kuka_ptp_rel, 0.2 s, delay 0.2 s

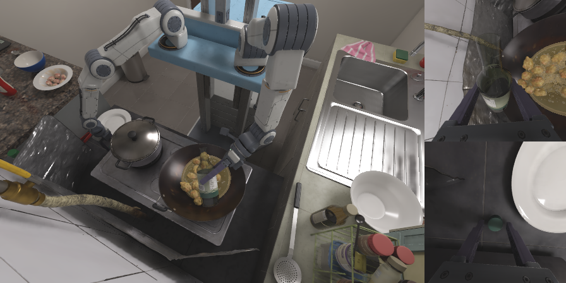R joints 30 98 52 0 29 -120, 708 -434 688, 0 0 -100, -100 0 0, 50. L joints 27 48 127 117 57 -58, 745 219 1032, 72 -48 -51, -63 -13 -77, 64. Torso joints 850. Camera 945 346 1674, -45 -23 -86, -44 90 -1

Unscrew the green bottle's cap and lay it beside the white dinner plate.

R: PTP_REL {A1 0.06, A2 -7.73, A3 7.83, A4 0.01, A5 -0.10, A6 -0.07}
L: PTP_REL {A1 -0.19, A2 3.95, A3 -0.23, A4 4.44, A5 5.89, A6 -10.54}
L: GRIP(53.9)
